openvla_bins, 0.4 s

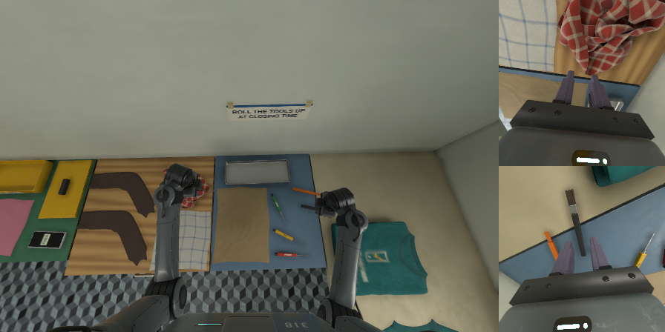R 317 191 834, 0 36 93, -23 91 -35, 32. L -237 108 821, 0 36 93, 0 -93 36, 30. Base. Head 0 69. Camera 919, 0 -36 -93

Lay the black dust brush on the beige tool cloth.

132 132 147 128 128 128 86 128 128 128 128 128 128 82 128 128 128 128 128
